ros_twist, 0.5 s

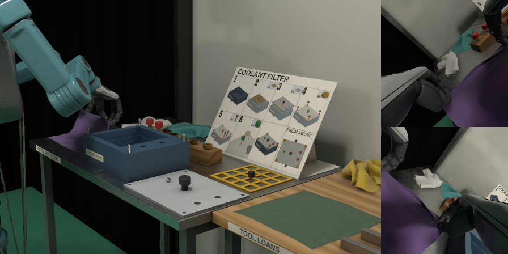R 436 -89 89, 5 0 -100, 100 -3 5, 0, tips 15 42 123, 20 56 125, 5 56 125. L 443 104 89, 5 0 -100, -100 1 -5, 1, tips 16 -42 122, 21 -57 124, 4 -58 124. Base. Camera -447 -1663 511, 60 76 -24, 79 -62 0

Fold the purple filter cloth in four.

right_twist: {linear: {x: 0.067, y: -0.002, z: 0.104}, angular: {x: 0.00, y: -0.09, z: 0.04}}
right_gripper: {position: 0.000}
right_thumb: {thumb_x: 0.000, thumb_y: 0.000, thumb_z: 0.000}
right_index: {index_x: 0.000, index_y: 0.000, index_z: 0.000}
right_middle: {middle_x: 0.000, middle_y: 0.000, middle_z: 0.000}
left_twist: {linear: {x: 0.058, y: -0.002, z: 0.103}, angular: {x: 0.00, y: -0.10, z: 0.00}}
left_gripper: {position: 0.000}
left_thumb: {thumb_x: 0.000, thumb_y: 0.000, thumb_z: 0.000}
left_index: {index_x: 0.000, index_y: 0.000, index_z: 0.000}
left_middle: {middle_x: 0.000, middle_y: 0.000, middle_z: 0.000}
cmd_vel: {linear: {x: 0.000, y: 0.000}, angular: {z: 0.000}}
